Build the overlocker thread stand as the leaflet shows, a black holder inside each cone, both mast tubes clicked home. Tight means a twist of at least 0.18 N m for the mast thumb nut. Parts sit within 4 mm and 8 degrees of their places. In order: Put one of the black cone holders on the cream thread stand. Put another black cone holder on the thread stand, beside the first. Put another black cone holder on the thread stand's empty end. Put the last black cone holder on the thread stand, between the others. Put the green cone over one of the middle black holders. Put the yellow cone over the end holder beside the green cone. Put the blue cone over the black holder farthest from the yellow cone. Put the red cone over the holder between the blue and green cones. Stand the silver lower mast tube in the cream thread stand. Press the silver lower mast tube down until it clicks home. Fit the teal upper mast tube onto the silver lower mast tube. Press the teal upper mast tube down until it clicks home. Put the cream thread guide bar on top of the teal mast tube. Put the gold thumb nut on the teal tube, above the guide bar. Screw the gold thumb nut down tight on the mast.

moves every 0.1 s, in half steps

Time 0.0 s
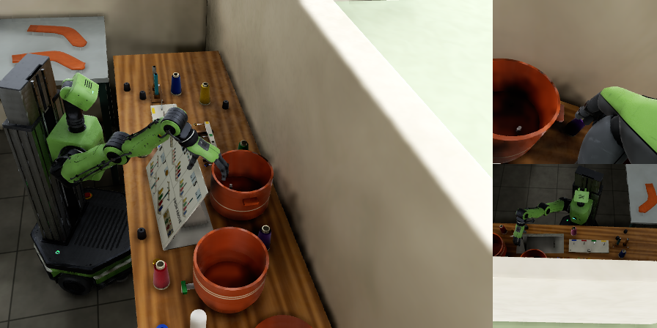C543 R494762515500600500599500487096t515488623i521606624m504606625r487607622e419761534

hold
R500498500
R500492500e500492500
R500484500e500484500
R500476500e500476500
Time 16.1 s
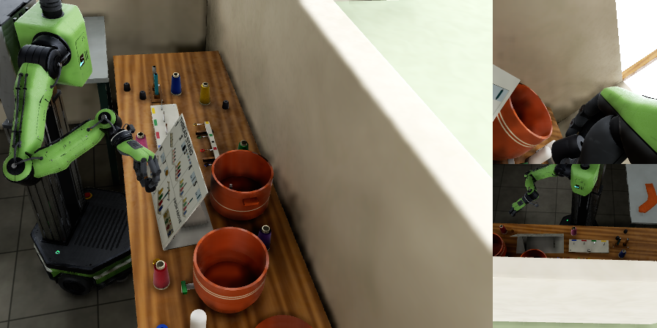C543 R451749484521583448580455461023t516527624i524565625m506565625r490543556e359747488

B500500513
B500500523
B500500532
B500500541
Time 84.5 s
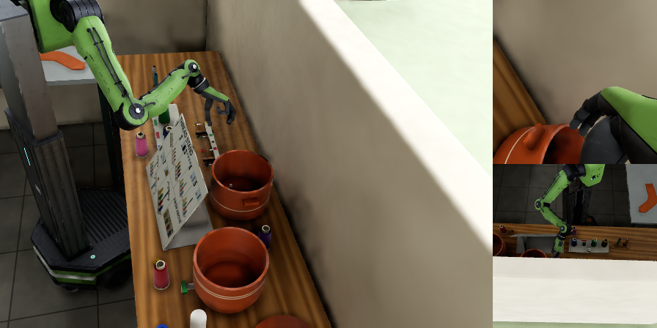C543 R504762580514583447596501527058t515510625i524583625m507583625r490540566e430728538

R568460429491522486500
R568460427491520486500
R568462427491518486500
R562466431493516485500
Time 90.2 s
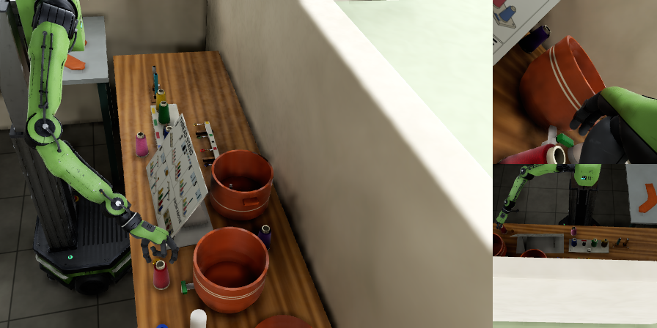C543 R463797449517591462598479494058t515510625i524583625m507583625r490540566e379713492

R495538497500512500500
R500534498500510500500
R500532500500508500500
R500528502500506500500t500504500i500496500m500496500
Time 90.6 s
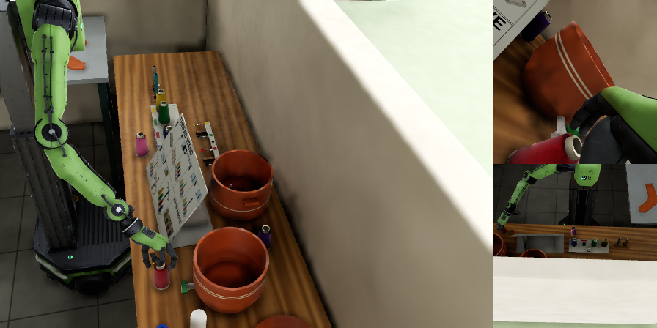C543 R463804448515591461597479488058t515510625i524583625m507583625r490540566e382720497

R500524502t500505500i500495500m500495500
R502518500498502500500i500495500m500495500
R502510500t500504500i500495500m500495500
R500502500500502500500t500504500i500495500m500495500
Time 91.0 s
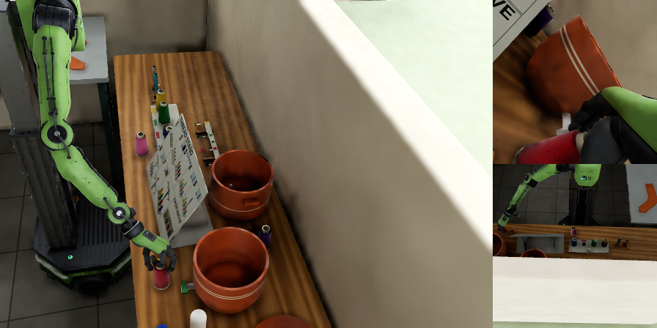C543 R463808448514591460597479486046t515515625i524576625m507576625r490540566e384724501

Rt500504500i500495500m500496500
Rt500504500i500495500m500496500
Rt500504500i500495500m500495500
R500500500t500501500i500499500m499500500
Rt500507498i500498499m500498499r500500499
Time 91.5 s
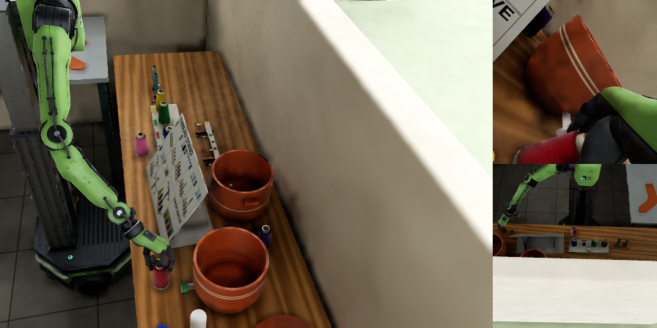C543 R463808449513591460597479485039t515518625i524572626m506572625r490540566e384723501

Rt501514497i499495498m500495498r500500497
R500496500t501518496i499492498m500492497
R502474500t501516497m499492498r500500497
R503452495498500502500t501516497i499491499r500500497
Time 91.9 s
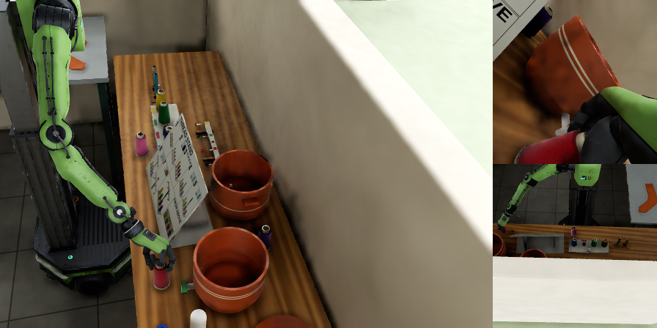C543 R463807448513591460597479485036t515520624i524571625m506572624r490540563e383722499

R511440483491510506500
R518434469482522510500r500501497
R514430462478526511500t501517497i499492498
R503432458478528511500r500501497
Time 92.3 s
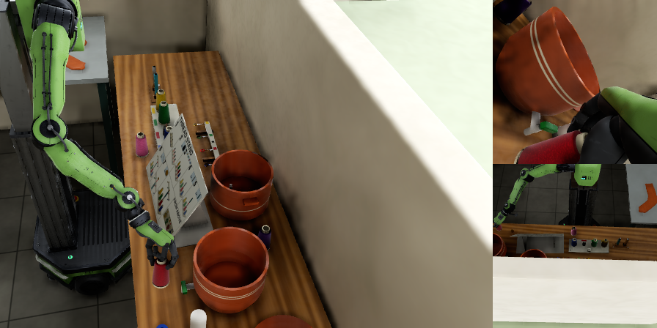C543 R465791442501586450595484475036t515520624i523571625m506571625r490541559e383713493

R492430457476528512500
R485424460476528512500
R482416465474526510500r500501498
R484408473473522508500
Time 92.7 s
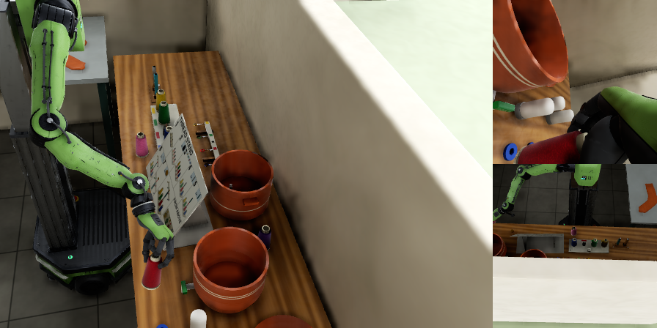C543 R462775433483575436590485458036t515520624i523571625m506571625r490542557e385705488

R490402490471516507500
R497406507473508506500
R500442508482504504500
R501480504
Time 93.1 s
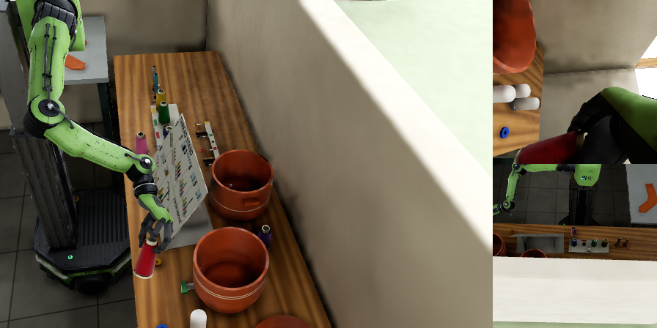C543 R460757432476562425587480455036t515520624i523571625m506571625r490542556e387692483

R500498500
hold
hold
hold
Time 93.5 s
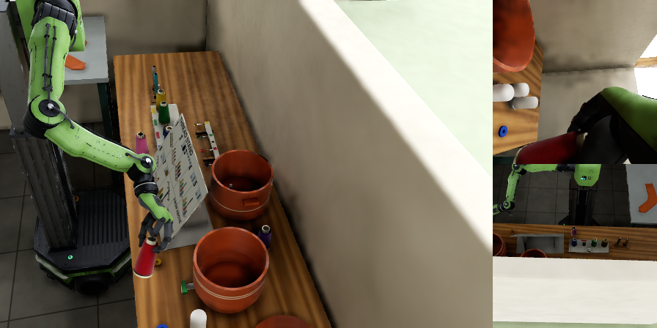C543 R460756432475561425587480454036t515520624i523571625m506571625r490542556e387692483

B500500502
B500500511
Rt500517496m501493498r500501500 B500500523
R502498502 B500500536
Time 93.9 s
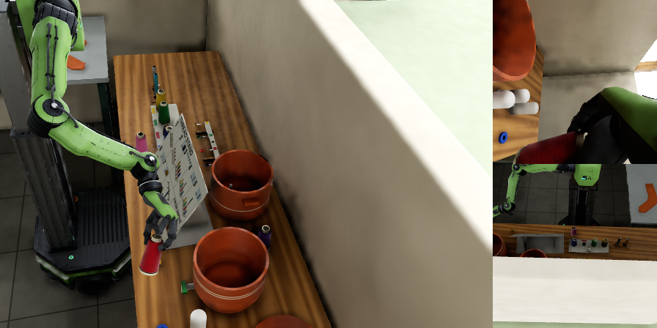C543 R465756435477561424588480457036t515520624i523571625m506571625r490543556e391692485

R503498503 B500500546
R503498505 B500500556
B500500563
R500498502500498500500 B500500569
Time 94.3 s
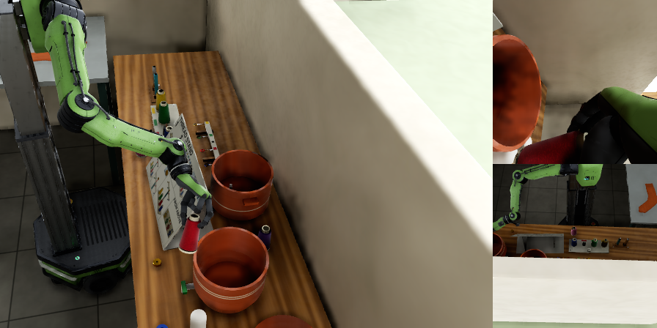C543 R492756458490561422594480472036t515520624i523571625m507572625r490543556e410692494

B500500573
B500500576
B500500577
B500500575
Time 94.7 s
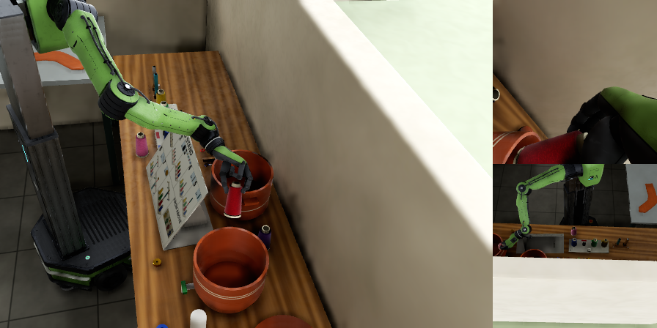C543 R521756495509561422598480495036t515520624i523571625m507572625r490543556e433692511

B500500572
B500500566
B500500559
B500500551
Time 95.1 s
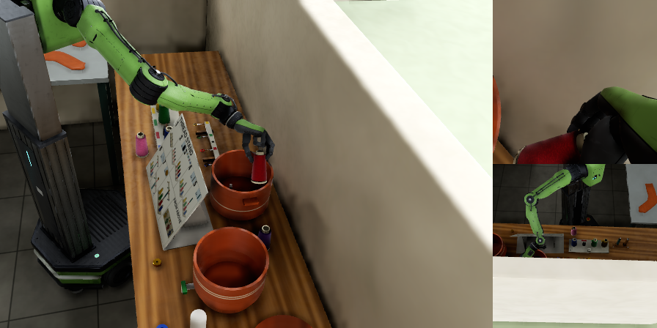C543 R539756532525561425597480515036t515520624i524571625m507572625r490543556e449692530

B500500541
R500500498 B500500530
R499500496 B500500518
R497500495
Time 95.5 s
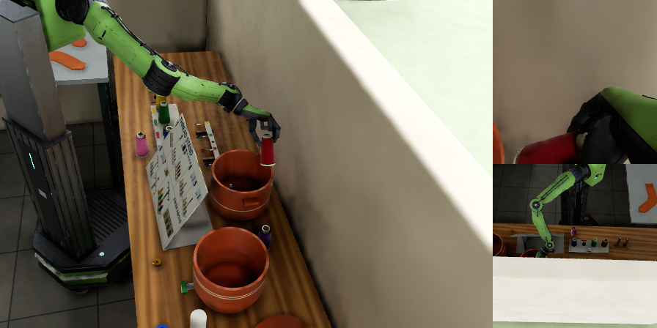C543 R545756551532561428595480524036t515520624i524571625m507572625r490543556e456692540

hold
R500498498500500500500
hold
hold
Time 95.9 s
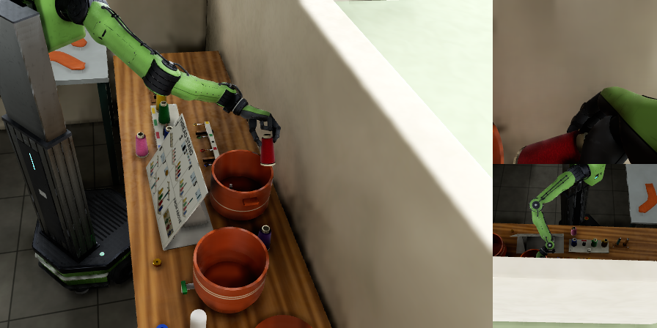C543 R545756551532561428595480525036t515520624i524571625m507572625r490543556e456691540

R497496507498498500500
R488478538494488499500
R477464571490476500500t502517497
R467476588491468504500
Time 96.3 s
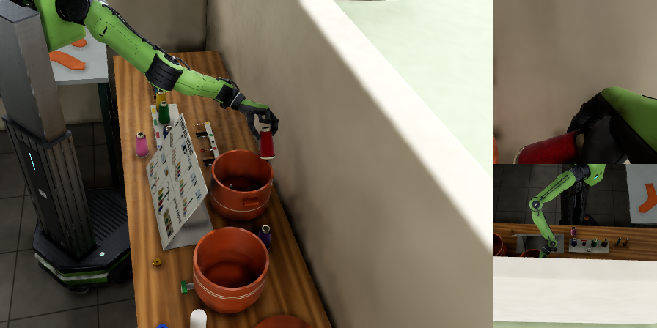C543 R543752559539558428592481534036t515520624i524571625m507572625r490543556e458685541

R459498589496466509500
R451514583499466515500
R447524575500468518500
R442528571501468520500
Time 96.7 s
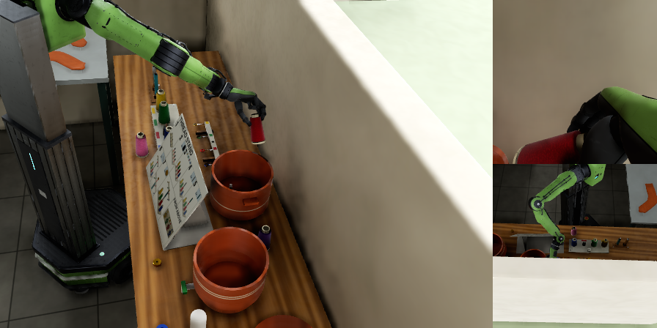C543 R533754578550561439581490557036t515520625i524571625m507572625r490543556e462676544

R437530568502468520500
R431530565503470522500
R425532560503470522500
R422532555503470522500
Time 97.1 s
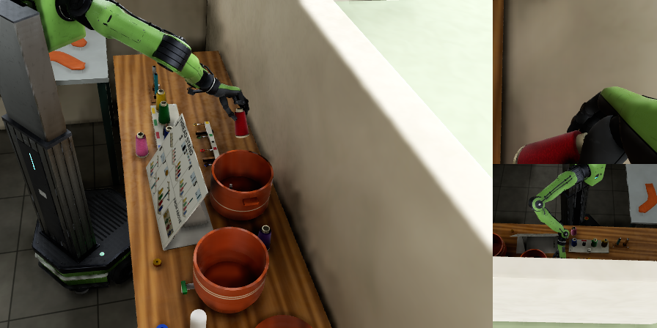C543 R518760593553570452566501575036t515520625i524571625m507572625r490543556e463674545

R419530549503470524500
R416526546505472523500
R414524546505472523500
R412520545507472523500
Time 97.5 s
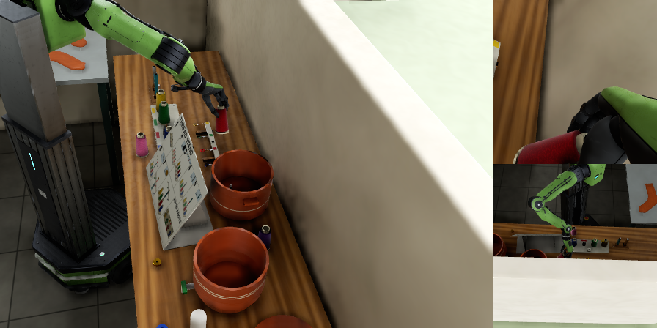C543 R500767604549580466547509588036t515520625i524571625m507572625r490543556e463675544

R406518540507472523500
R404514538509470523500
R404508538513470520500
R402504539516472517500
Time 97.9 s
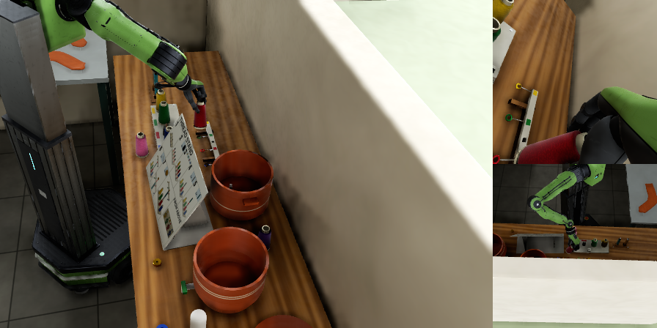C543 R478770613541589482525508596036t515520625i524571625m507572625r490543556e459679540

R404502538518474514500
R412502538523478509500
R421504539526482504500
R440512532524492499500
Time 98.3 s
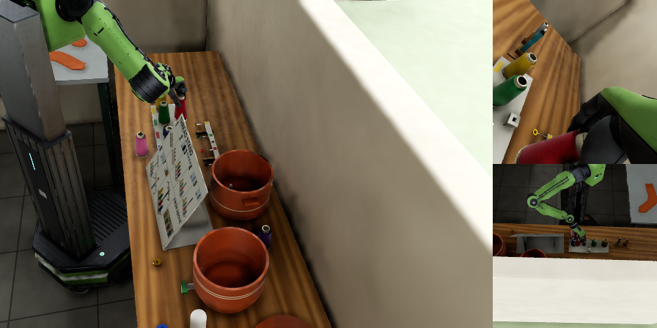C543 R459771623537593503508493599036t515520625i524571625m507572625r490543556e445696530

R454522525521502495500
R462532521515508495500
R465544518511512495500
R459552519508516498500
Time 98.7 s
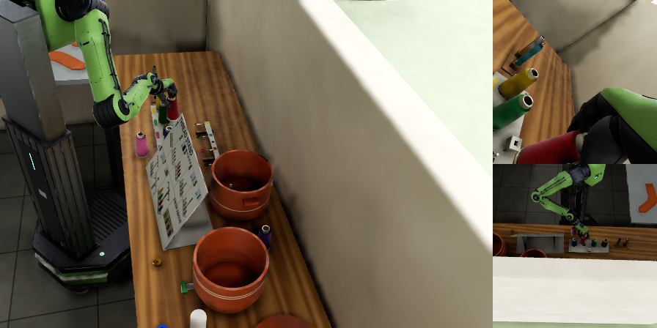C543 R450778628541590513512480597036t515520625i524571625m507571625r490543556e414721528

R455552520502516502500
R468534513
R488510503500502502500
hold
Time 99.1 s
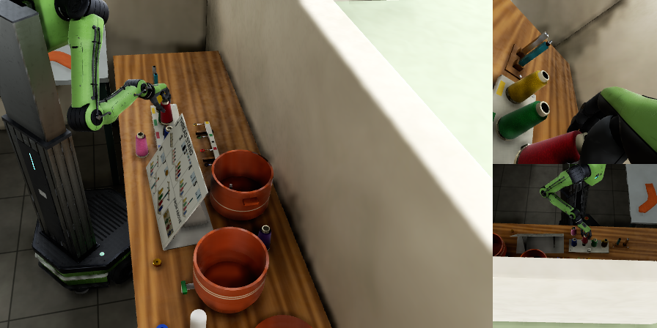C543 R444785631541590511519479596036t515520625i524571625m507571625r490543556e395732535

hold
hold
hold
R497498503
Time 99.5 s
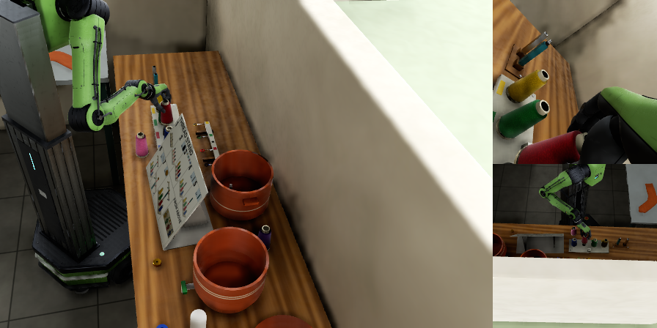C543 R444785631541591512520479596036t515520625i524571625m507571625r490543556e395731535

R498500502500500500500
hold
hold
hold
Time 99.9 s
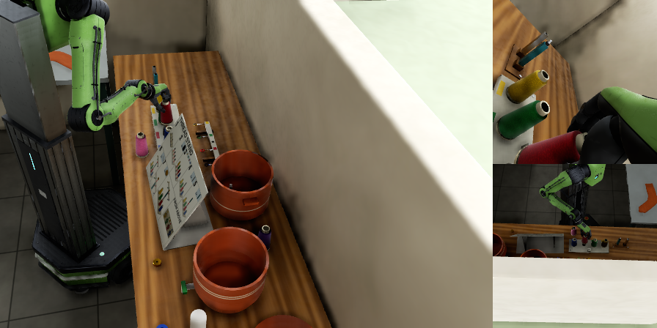C543 R444785631541591512520479596036t515520625i524571625m507571625r490543556e395732535

R501508504497506505500
R503520505492512508500
R503532505493510506500
R501540504
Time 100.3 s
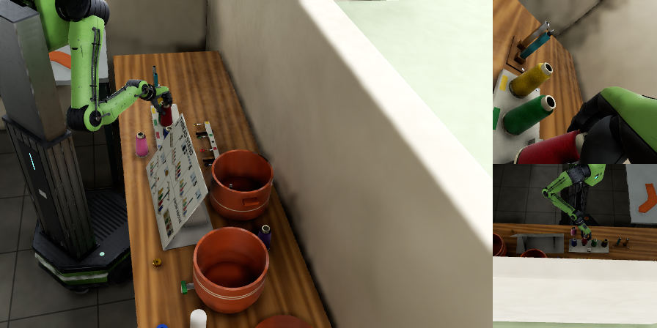C543 R444791632538592505526484595036t515520625i524571625m507571625r490543556e392735540

R500546500
R500546498
R500542500
R498536500500502500500
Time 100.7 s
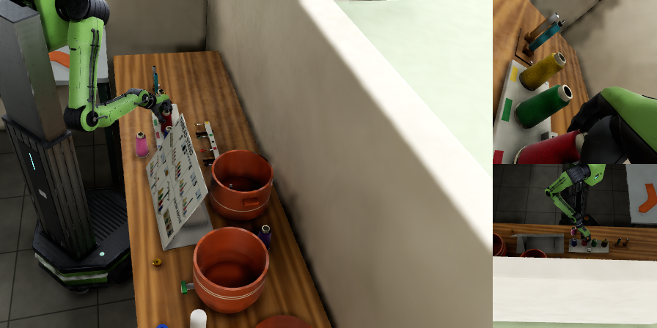C543 R444800632538592505527484595036t515520625i524571625m507571625r490543556e388738543

R498528500
R500520500
R500510500
hold
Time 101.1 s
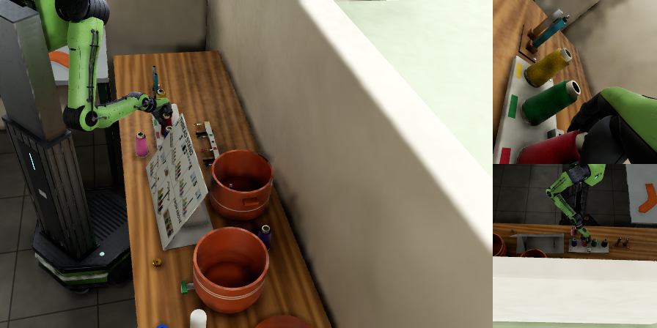C543 R444804632538592505527483595036t515520625i524571625m507571625r490543556e387739545

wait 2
Rt500509498i500496499m500496499
R500504498t501500500i500500501m500499500
Rt500499500i500502500m500502500
R500496500t500498500i500503500m500503500
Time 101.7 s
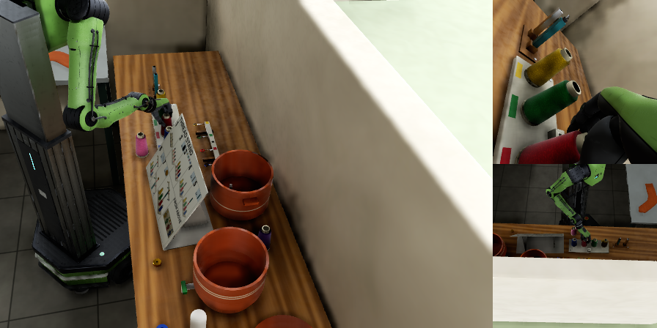C543 R444804632538592505527483595039t515519625i524572626m507572625r490543556e387739545

R500472500t500497500i500504500m500504500
R502450500500500500500t500494500i500506500m500506500r500499502
R500460500t500496500m500504500r500499505
R500486500500500500500t500498500r500499505
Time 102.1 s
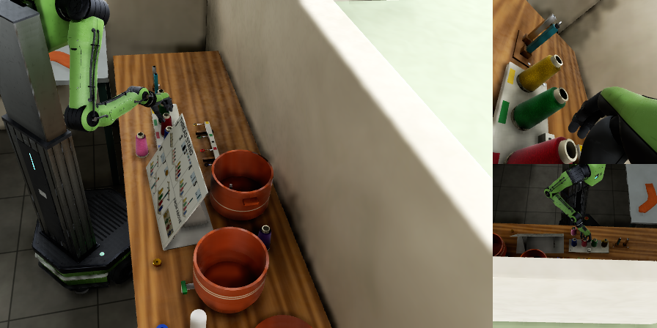C543 R444797632538592505527484595050t515514625i524578625m507579625r490542558e389737542

Rr500499505
Rr500499505
R500500500t500501500r500499504
hold
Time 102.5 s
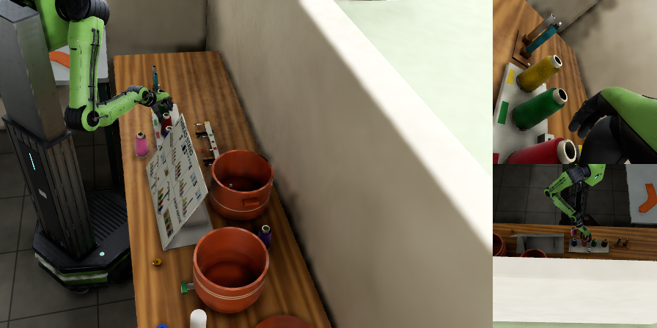C543 R444797632538593505527484595050t515514625i524579625m507579625r490541565e389737542

hold
R502500500m499501500
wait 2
Rr500499501
hold
Rt500499500i500502500m500499500
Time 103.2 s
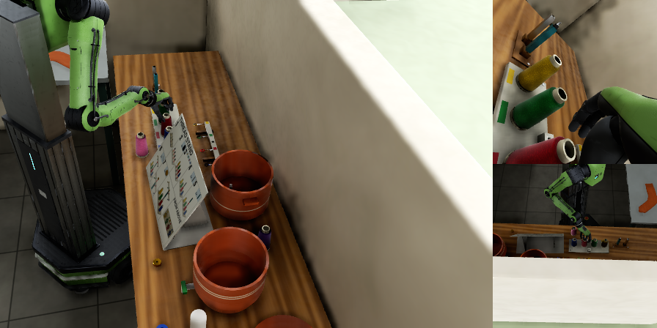C543 R444797631538592505527484595050t515514625i524579625m506580625r490540566e390737542

Rt500494501i498508502m500490497
Rt500484501i495517501m499471479
Rt500478499i494521498m500467460
Rt500481497i493516496m501480462
